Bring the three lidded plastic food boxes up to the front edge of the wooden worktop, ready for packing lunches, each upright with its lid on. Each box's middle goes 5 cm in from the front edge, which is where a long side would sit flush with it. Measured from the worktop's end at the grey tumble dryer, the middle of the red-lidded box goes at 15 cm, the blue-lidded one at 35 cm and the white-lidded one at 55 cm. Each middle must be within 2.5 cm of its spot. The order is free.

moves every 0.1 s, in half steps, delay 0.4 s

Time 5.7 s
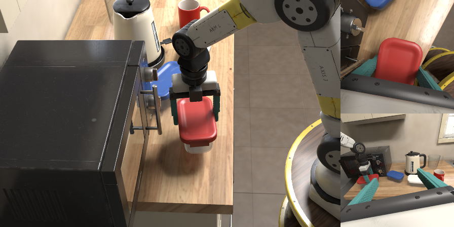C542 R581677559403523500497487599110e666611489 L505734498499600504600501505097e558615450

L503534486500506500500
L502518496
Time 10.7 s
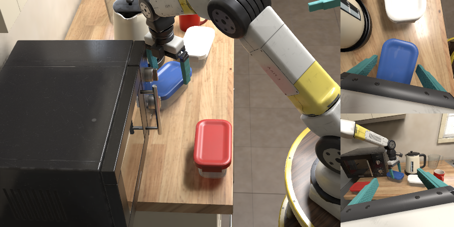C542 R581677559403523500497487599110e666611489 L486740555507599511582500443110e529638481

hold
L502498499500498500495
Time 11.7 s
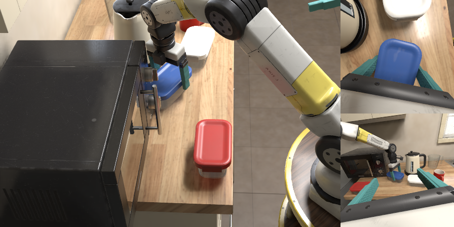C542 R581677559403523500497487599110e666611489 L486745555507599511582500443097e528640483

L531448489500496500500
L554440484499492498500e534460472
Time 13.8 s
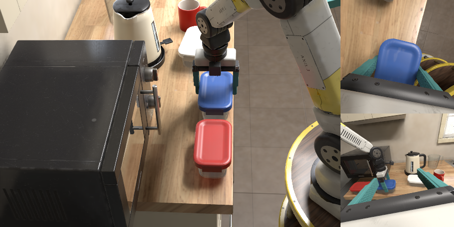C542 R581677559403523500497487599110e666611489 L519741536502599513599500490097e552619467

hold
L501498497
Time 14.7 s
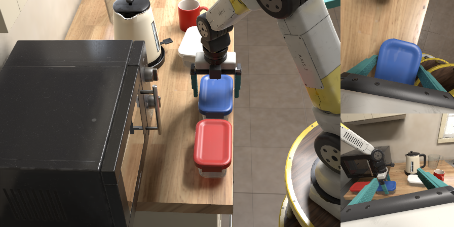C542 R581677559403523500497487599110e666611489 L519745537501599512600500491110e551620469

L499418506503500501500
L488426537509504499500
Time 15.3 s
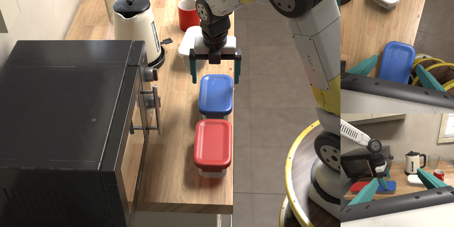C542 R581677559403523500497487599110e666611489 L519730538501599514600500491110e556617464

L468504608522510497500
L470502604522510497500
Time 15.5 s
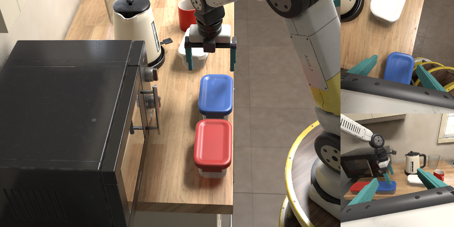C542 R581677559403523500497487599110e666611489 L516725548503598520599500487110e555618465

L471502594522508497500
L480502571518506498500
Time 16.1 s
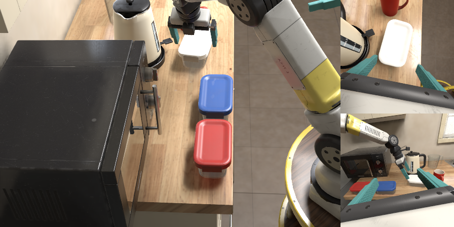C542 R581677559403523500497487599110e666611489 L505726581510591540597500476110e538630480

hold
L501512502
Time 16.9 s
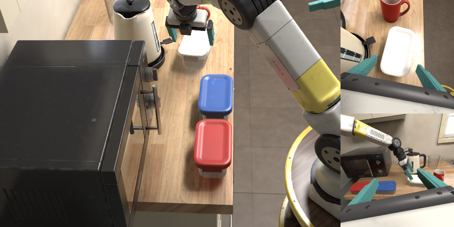C542 R581677559403523500497487599110e666611489 L504731587511589543597500475110e535635485

L505526511501498502495
L503516505
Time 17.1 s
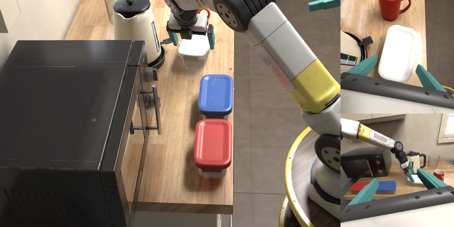C542 R581677559403523500497487599110e666611489 L505737590512590543597499474110e533638488

L501506502500500500495
hold
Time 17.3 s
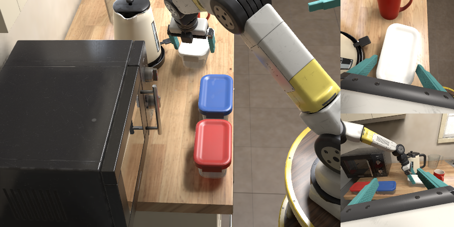C542 R581677559403523500497487599110e666611489 L505741592512590543597499474110e531641490

L502498499500500500495
hold
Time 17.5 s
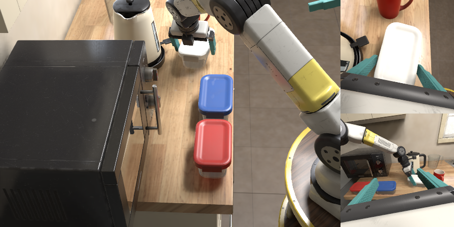C542 R581677559403523500497487599110e666611489 L506744593511590543597500475110e531643492

L502498499501500502495
hold
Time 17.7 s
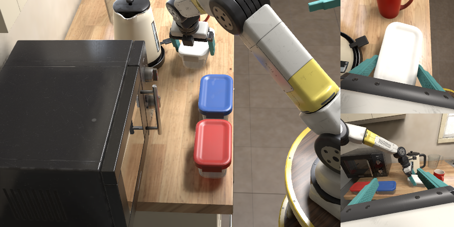C542 R581677559403523500497487599110e666611489 L506745593511590543597500475105e531643493

L501498497502500499495
hold
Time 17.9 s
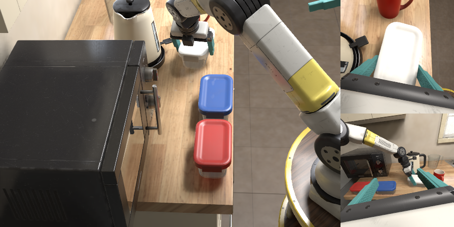C542 R581677559403523500497487599110e666611489 L506744594511590543597500475100e531643493

L502498499500500500495
hold
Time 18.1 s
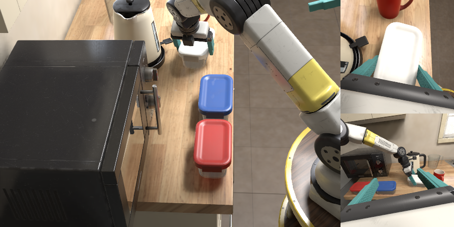C542 R581677559403523500497487599110e666611489 L506744594511590543597500475097e531643493

L502498499500500500504
L501498497
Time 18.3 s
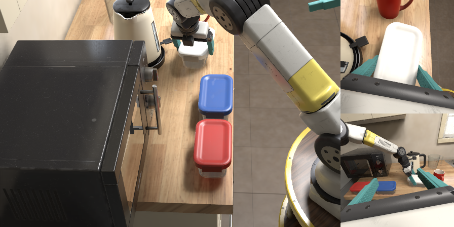C542 R581677559403523500497487599110e666611489 L506744594512589543597500475097e531643492

L502486496
L506470494
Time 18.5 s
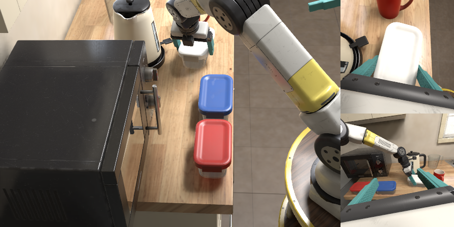C542 R581677559403523500497487599110e666611489 L506744594511590543597500475097e531643493

L521450484500498500500
L541436471500494500500
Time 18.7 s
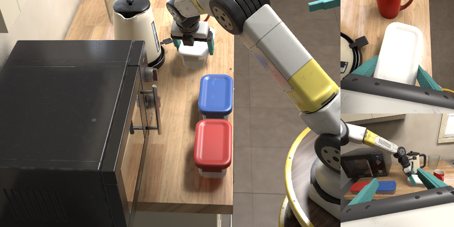C542 R581677559403523500497487599110e666611489 L506744594511590543597500475097e531643493

L563450454500488500500
L578478441500486500500
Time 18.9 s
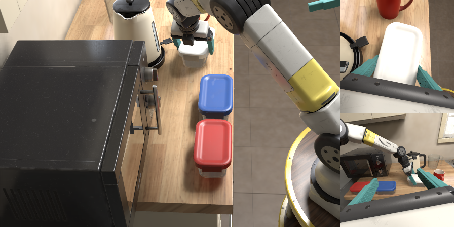C542 R581677559403523500497487599110e666611489 L506743593512590543597500475097e531643492

L559508437500484500500
L528526441498484501500
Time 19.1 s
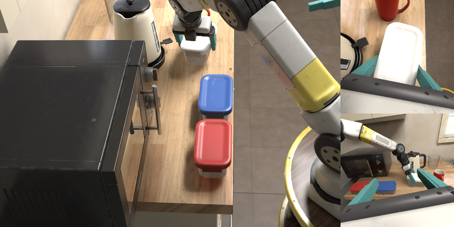C542 R581677559403523500497487599110e666611489 L509737591511589543597500476097e533639490

L510536460497490499500
L505536482
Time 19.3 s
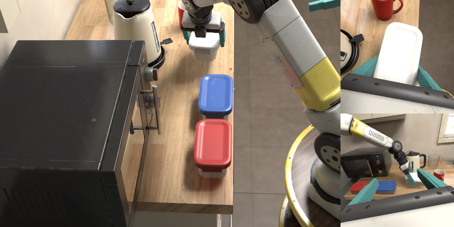C542 R581677559403523500497487599110e666611489 L516732586508589544598500481097e539632485

L503524493e483510504
hold
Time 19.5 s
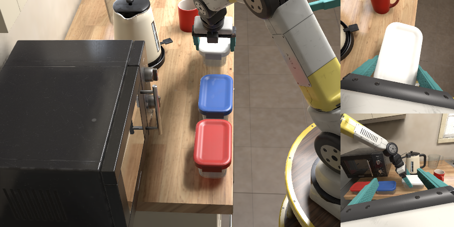C542 R581677559403523500497487599110e666611489 L522734579505589545599500488097e545626480

hold
hold
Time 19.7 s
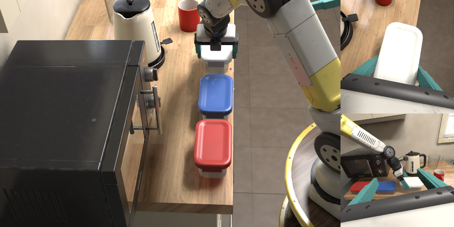C542 R581677559403523500497487599110e666611489 L522738576504590544600500490097e546625479

L500508500503500501500
L500516500
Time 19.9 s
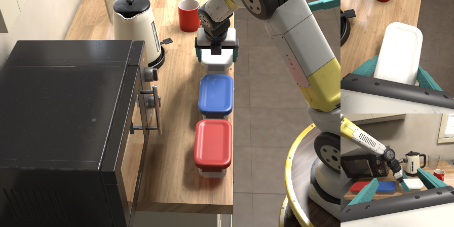C542 R581677559403523500497487599110e666611489 L523741575504590544600500490097e544626479

L501516497
L501512497500498500513
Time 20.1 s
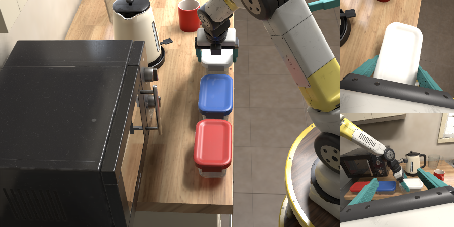C542 R581677559403523500497487599110e666611489 L523741575504590544600500490097e544626479

hold
hold
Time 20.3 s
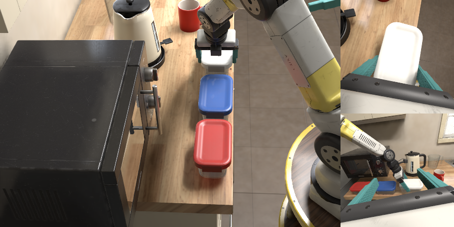C542 R581677559403523500497487599110e666611489 L522742575504590544600500490097e544627479

hold
hold
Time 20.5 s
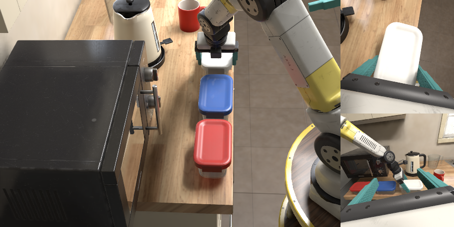C542 R581677559403523500497487599110e666611489 L522744575504589544600500491097e543627480

hold
hold
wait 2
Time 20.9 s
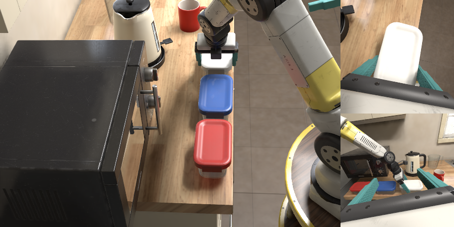C542 R581677559403523500497487599110e666611489 L522744575504590544600500491097e543628480

hold
L502484496
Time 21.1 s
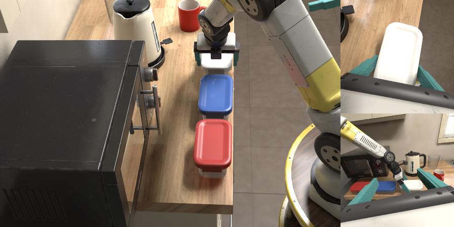C542 R581677559403523500497487599110e666611489 L522744575504590544600500491110e543628480

L500464493
L501440490
L504420485
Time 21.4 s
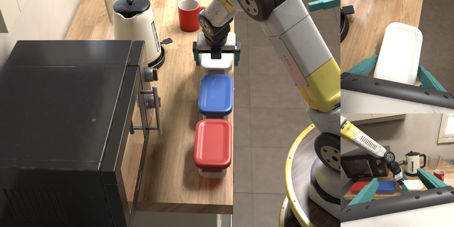C542 R581677559403523500497487599110e666611489 L522744575504589544600500491110e543628480

L519410475
L536412467
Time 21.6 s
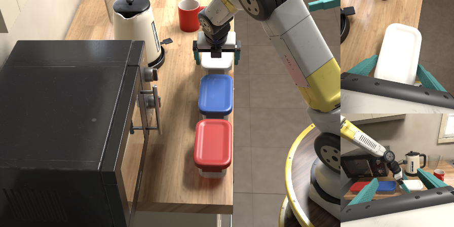C542 R581677559403523500497487599110e666611489 L522742575504589545600500491110e543627480

L551426464
L558444464
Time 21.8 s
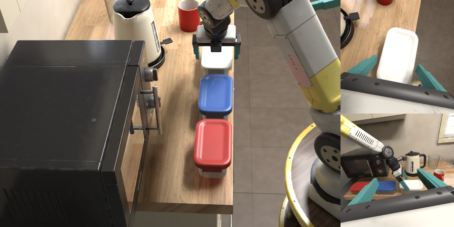C542 R581677559403523500497487599110e666611489 L522735574504589545600500491110e546625477

L548462471
L532476479
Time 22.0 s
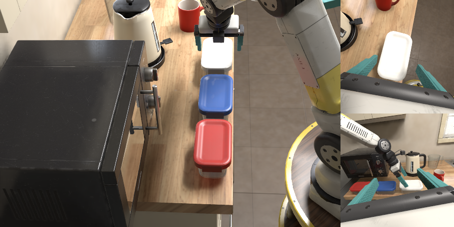C542 R581677559403523500497487599110e666611489 L525725571503589545600500491110e551620471

L517488489
hold
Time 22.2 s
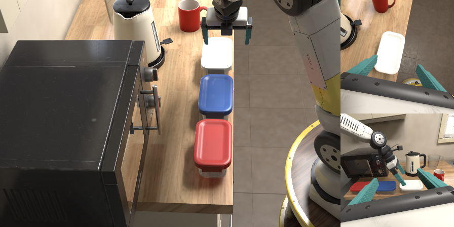C542 R581677559403523500497487599110e666611489 L531717567503589545600501491110e557617465

hold
hold
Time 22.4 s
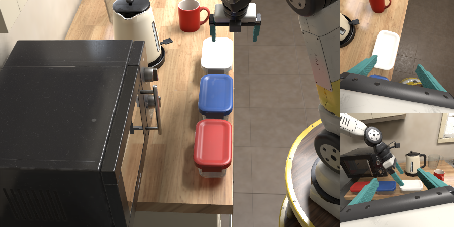C542 R581677559403523500497487599110e666611489 L535714564503589545600501491110e562614461

hold
hold
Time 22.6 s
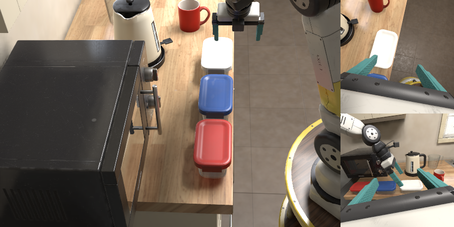C542 R581677559403523500497487599110e666611489 L537713563504589545600500491110e563613459

hold
hold
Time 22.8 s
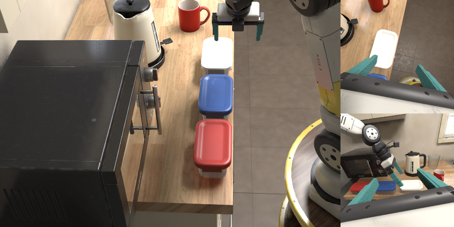C542 R581677559403523500497487599110e666611489 L537713563504589544600500491110e563614459

hold
hold
